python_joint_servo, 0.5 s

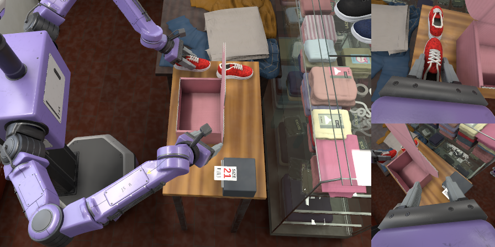R joints 121 62 71 89 104 66 -44, 623 -264 266, 49 53 -69, 73 -68 0, 62. L joints 125 42 39 112 41 42 72, 612 185 76, 70 -12 -70, -18 -98 -1, 42. Torso joints 659. Camera 559 -689 1196, 0 47 -88, 100 -9 -5
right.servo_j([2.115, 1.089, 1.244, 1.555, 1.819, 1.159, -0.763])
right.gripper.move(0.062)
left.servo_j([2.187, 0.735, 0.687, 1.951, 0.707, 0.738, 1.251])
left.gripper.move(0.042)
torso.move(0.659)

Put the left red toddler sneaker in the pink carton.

left.servo_j([2.325, 0.677, 0.676, 1.854, 1.406, 0.441, 0.499])
left.gripper.move(0.032)
